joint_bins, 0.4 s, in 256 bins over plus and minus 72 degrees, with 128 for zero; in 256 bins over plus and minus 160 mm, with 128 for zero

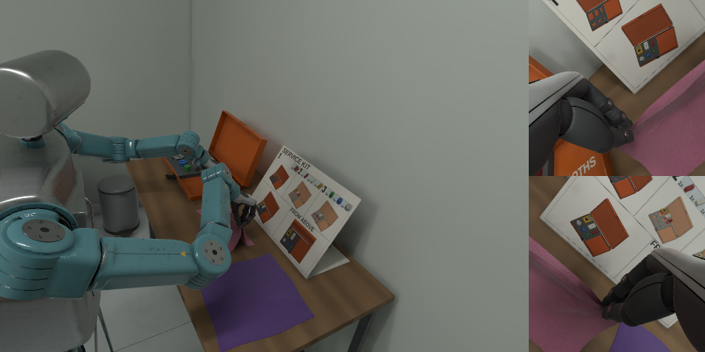R joints 73 2 -66 80 25 -89 63, 586 31 100, 0 0 -100, 100 0 0, 0, tips 14 39 125, 21 50 126, 5 49 125. L joints 58 43 -46 103 38 -81 42, 584 247 100, 0 0 -100, -100 -1 0, 0, tips 16 -37 125, 23 -49 125, 5 -47 124. Torso joints 264. Base. Camera 165 -702 730, 49 74 -47, 86 -50 12

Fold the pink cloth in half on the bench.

138 122 134 111 133 130 118 0 128 128 128 128 128 128 128 128 128 141 120 129 114 132 123 119 0 128 128 128 128 128 128 128 128 128 128 128 128 128
